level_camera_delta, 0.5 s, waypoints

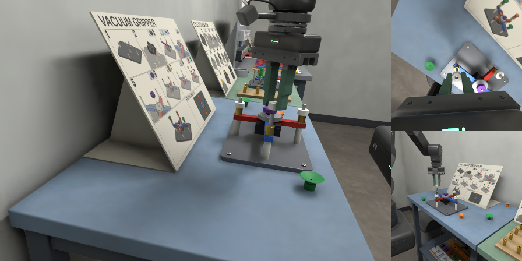R 156 128 501, 0 100 0, -52 0 85, 22. Camera 257, 2 36 93, 100 -5 0

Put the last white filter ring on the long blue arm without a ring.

R498510499500500500492
